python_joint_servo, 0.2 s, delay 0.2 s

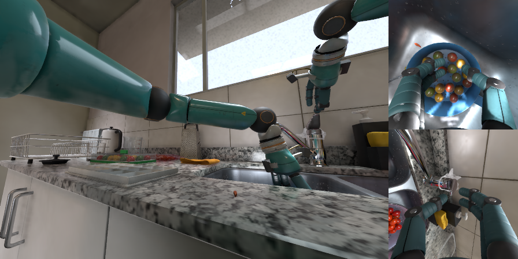R joints 137 59 -81 90 62 -73 68, 717 -111 372, 83 0 -56, 56 -1 83, 21, tips 0 -20 145, 12 19 147, -12 19 147. L joints 120 44 -86 84 -82 62 -89, 590 -21 87, 12 -30 -95, -89 -45 3, 30, tips 0 24 145, 12 -23 146, -12 -23 146. Torso joints 350. Base. Head 29 -9. Camera 165 41 227, 86 48 15, 49 -87 0
right.servo_j([2.392, 1.023, -1.406, 1.566, 1.083, -1.270, 1.179])
right.gripper.move(0.021)
right.move_thumb(0.000, -0.020, 0.145)
right.move_index(0.012, 0.019, 0.147)
right.move_middle(-0.012, 0.019, 0.147)
left.servo_j([2.093, 0.772, -1.499, 1.462, -1.428, 1.086, -1.546])
left.gripper.move(0.030)
left.move_thumb(0.000, 0.024, 0.145)
left.move_index(0.012, -0.023, 0.146)
left.move_middle(-0.012, -0.023, 0.146)
torso.move(0.350)
base.move(0.000, 0.000, 0.000)
head.move(0.507, -0.155)

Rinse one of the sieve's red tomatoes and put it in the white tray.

right.servo_j([2.392, 1.022, -1.407, 1.563, 1.086, -1.270, 1.177])
right.gripper.move(0.022)
right.move_index(0.012, 0.018, 0.146)
right.move_middle(-0.012, 0.018, 0.146)
left.servo_j([2.089, 0.760, -1.500, 1.447, -1.430, 1.084, -1.551])
left.gripper.move(0.031)
